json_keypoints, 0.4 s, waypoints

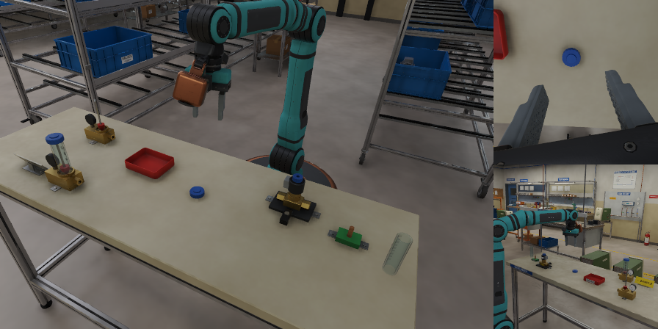R 568 -244 238, 8 -1 -100, -1 100 -1, 58. Base. Camera 1328 -41 620, -82 -10 -57, -15 99 5
{"arm": {"points": [558.4, -243.0, 357.4, 568.7, -283.1, 238.2, 568.0, -205.1, 237.4]}, "base": [0.0, 0.0, 0.000]}

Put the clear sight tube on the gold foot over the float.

{"arm": {"points": [643.5, -66.1, 356.3, 656.5, -103.2, 236.5, 646.8, -25.8, 236.8]}}
